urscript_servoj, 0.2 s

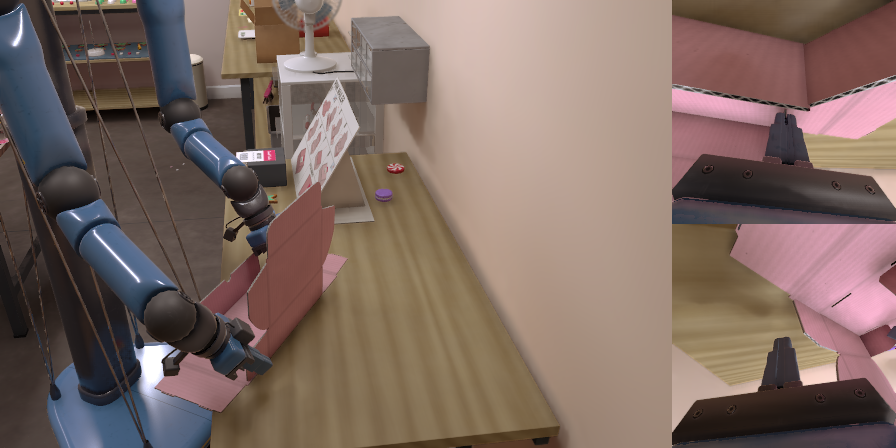R joints 21 21 59 40 -78 -78, 587 -263 822, 31 56 -77, -78 62 13, 0. L joints -31 -3 89 -18 -61 36, 480 41 798, 51 0 -86, 0 100 0, 2. Torso joints 746. Base. Camera 1057 -952 1569, -37 79 -50, 91 42 -1
servoj([0.3728, 0.3674, 1.0319, 0.7017, -1.3547, -1.3657]) # right
rq_move(255) # right
servoj([-0.5471, -0.0445, 1.5574, -0.3062, -1.0664, 0.6343]) # left
rq_move(250) # left
set_torso([0.746])
set_base([0.000, 0.000, 0.0000])

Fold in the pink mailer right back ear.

servoj([0.3572, 0.2134, 1.2212, 0.6711, -1.3358, -1.2652]) # right
servoj([-0.5382, -0.0307, 1.5321, -0.2898, -1.0737, 0.6212]) # left
rq_move(255) # left
set_base([0.000, 0.000, -0.0001])
